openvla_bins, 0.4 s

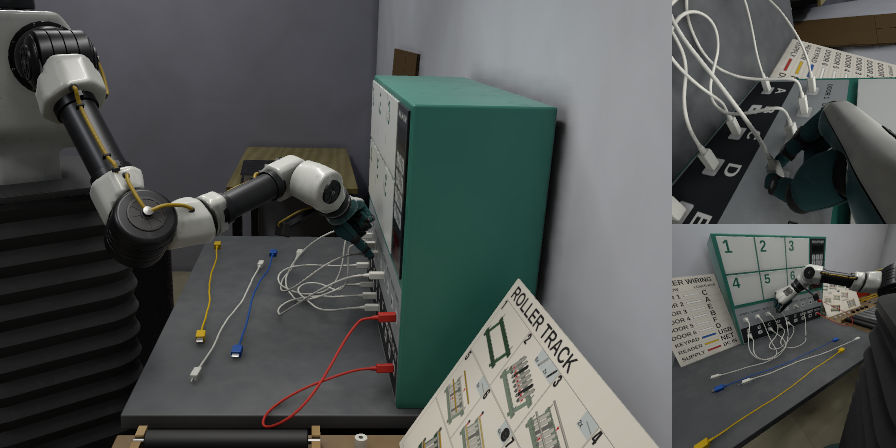R 63 52 1322, 63 72 31, -14 -28 95, 2, tips 17 35 124, 16 59 126, 6 45 63, -10 43 56, -22 42 51. Base. Camera 1386, 2 -96 -28

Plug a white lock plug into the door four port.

128 128 128 128 128 128 37 127 120 129 127 136 128 128 127 131 128 127 130 128 127 131 128 128 128
